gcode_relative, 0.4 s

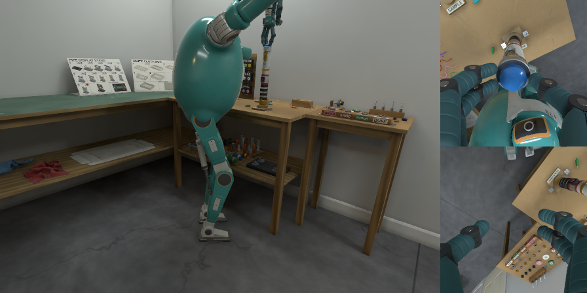R 282 -103 1258, -1 -1 -100, 11 99 -1, 60, tips 0 -39 145, 12 38 147, -12 38 147. L 315 132 1168, 1 2 -100, 24 -97 -1, 37, tips 0 27 145, 12 -27 147, -12 -27 147. Base. Camera -127 -1455 1074, 11 94 -32, 99 -10 3

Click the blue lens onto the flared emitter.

T1 G91 G1 X0.0 Y0.0 Z0.0 A0.0 B0.0 C0.0 S60.2
T2 G91 G1 X-6.7 Y-7.8 Z49.1 A-0.1 B0.0 C-2.8 S44.9
T2 M100 (thumb) 0.0 6.3 0.1
T2 M100 (index) 0.0 -5.3 0.1
T2 M100 (middle) 0.0 -5.8 0.0
